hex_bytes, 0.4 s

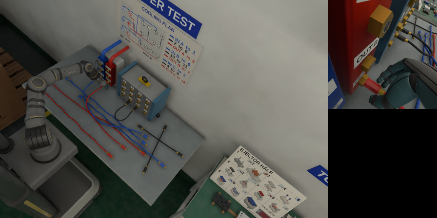R -144 1330 956, 5 91 41, 76 23 -61, 25, tips 12 21 104, 18 58 105, 3 58 105. Base. Camera 1392, 17 84 51, 98 -19 0

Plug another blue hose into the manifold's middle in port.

6FA79B6098457625FFB2C800800800800800800800800800800800800
